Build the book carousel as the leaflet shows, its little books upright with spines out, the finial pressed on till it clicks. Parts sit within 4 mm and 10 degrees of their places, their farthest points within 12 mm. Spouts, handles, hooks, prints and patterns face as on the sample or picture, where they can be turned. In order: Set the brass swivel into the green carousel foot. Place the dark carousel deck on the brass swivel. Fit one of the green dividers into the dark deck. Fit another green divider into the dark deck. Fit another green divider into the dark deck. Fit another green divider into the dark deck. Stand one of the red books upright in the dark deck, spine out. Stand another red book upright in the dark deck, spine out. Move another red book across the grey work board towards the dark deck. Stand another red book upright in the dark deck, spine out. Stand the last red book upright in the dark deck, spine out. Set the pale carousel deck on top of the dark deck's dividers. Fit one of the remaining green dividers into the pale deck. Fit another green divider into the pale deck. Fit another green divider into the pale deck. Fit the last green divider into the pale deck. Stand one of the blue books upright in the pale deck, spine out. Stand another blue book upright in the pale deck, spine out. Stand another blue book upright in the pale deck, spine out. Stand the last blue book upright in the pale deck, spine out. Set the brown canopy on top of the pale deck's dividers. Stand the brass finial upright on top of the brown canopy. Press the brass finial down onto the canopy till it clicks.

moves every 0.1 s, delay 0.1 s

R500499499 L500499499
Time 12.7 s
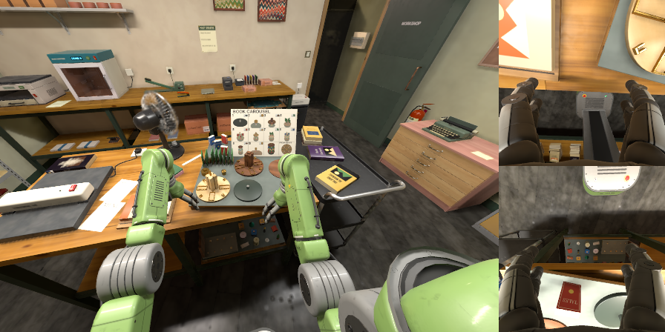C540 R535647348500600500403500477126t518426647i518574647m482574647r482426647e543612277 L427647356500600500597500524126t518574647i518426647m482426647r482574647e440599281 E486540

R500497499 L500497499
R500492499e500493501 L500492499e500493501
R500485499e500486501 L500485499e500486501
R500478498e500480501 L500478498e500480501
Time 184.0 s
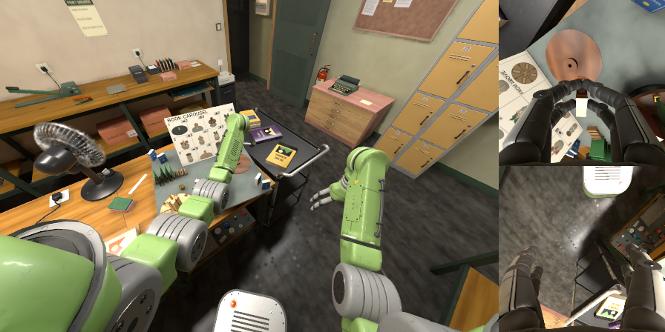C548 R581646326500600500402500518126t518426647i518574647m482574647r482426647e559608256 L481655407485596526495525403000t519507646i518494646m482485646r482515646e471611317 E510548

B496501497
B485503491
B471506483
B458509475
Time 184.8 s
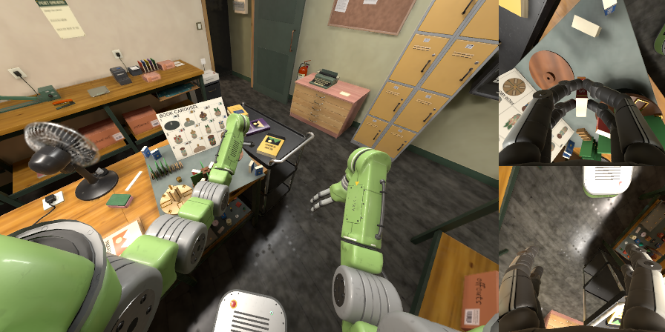C548 R580645325500600500402500518126t518426647i518574647m482574647r482426647e558608257 L481654407485595526495526404000t519507646i518494646m482485646r482515646e471612318 E510548

B450512469
B460509475
B472506483
B486503491
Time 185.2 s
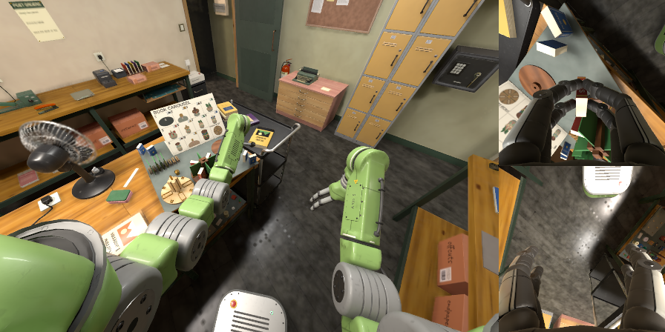C548 R581645327500600500402500518126t518426647i518574647m482574647r482426647e560608258 L482655408485595526495526404000t519507646i518494646m482485646r482515646e472611319 E510548

hold
hold
hold
hold
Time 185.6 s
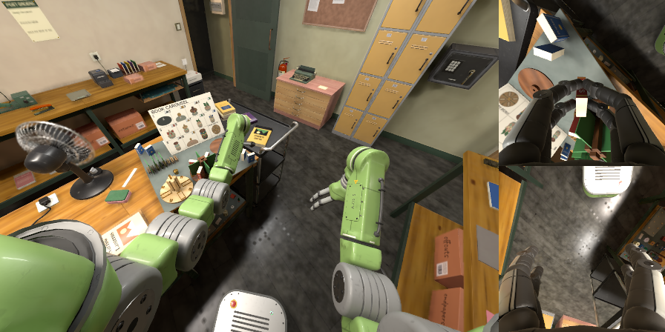C548 R581646326500600499402500518126t518426647i518574647m482574647r482426647e558608256 L481656407485596526495525403000t519507646i518494646m482485646r482515646e471611317 E510548

hold
hold
hold
hold
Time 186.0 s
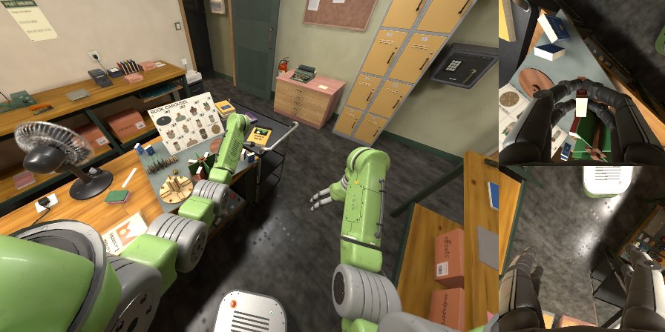C548 R581645326500600500402500518126t518426647i518574647m482574647r482426647e559608256 L481655407485595526495526404000t519507646i518494646m482485646r482515646e471612317 E510548

hold
hold
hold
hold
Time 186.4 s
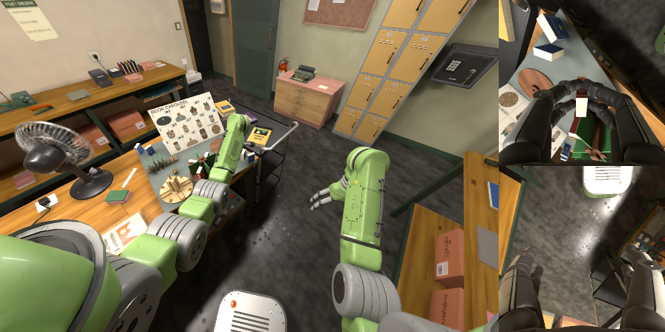C548 R581646326500600500402500518126t518426647i518574647m482574647r482426647e558608256 L481656407485595526495525403000t519507646i518494646m482485646r482515646e471611316 E510548

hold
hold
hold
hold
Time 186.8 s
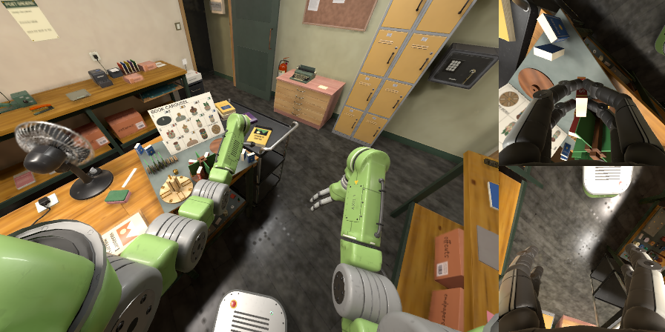C548 R581646326500600500402500518126t518426647i518574647m482574647r482426647e559608256 L481655407485595526495526403000t519507646i518494646m482485646r482515646e471612317 E510548

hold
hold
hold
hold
L490496494499500500500
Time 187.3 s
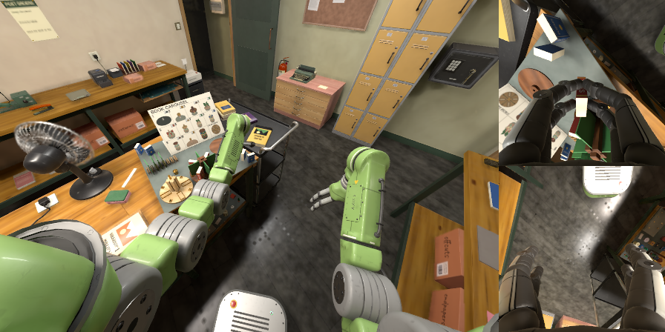C548 R581646326500600500402500518126t518426647i518574647m482574647r482426647e559608256 L481655407485595526495525403000t519507646i518494646m482485646r482515646e471612317 E510548

L480495489496501501500
L468496485491502502500
L462497484486504502500
L462500485485504502500
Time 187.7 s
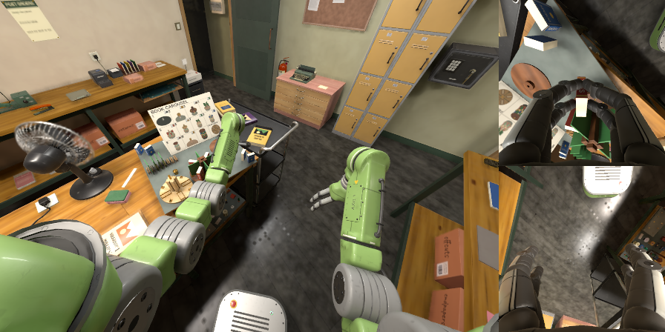C548 R581646326500600500402500518126t518426647i518574647m482574647r482426647e558608256 L474654403484597520493519402000t519507646i518494646m482485646r482515646e468612317 E510548

L467501487487503503500
L478502491492502502500
L488503494495501501500
L494505496
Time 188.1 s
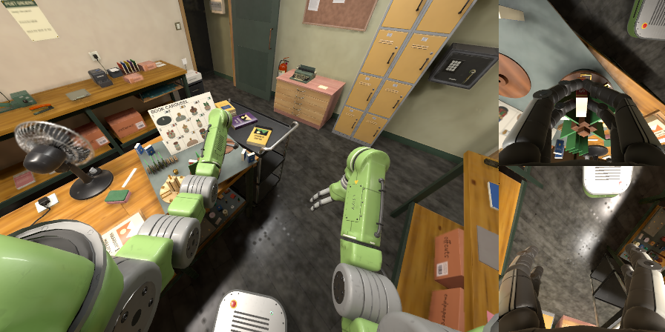C548 R581646326500600500402500518126t518426647i518574647m482574647r482426647e559608256 L461655398482598504488502401000t519507646i518494646m482485646r482515646e463608320 E510548

L499505497
hold
hold
hold
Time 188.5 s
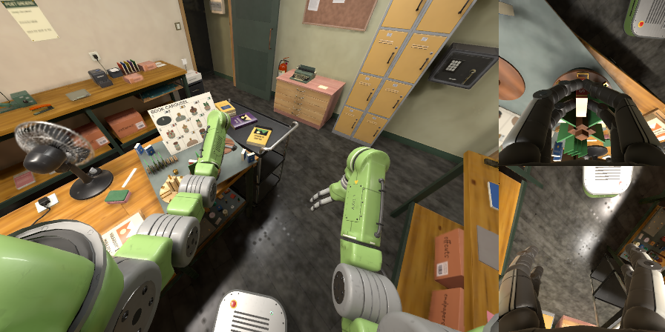C548 R581646326500600500402500518126t518426647i518574647m482574647r482426647e559608256 L459657397482598502488499401000t519507646i518494646m482485646r482515646e462608320 E510548

hold
hold
L499499498
L498500497
L498501496499500500500
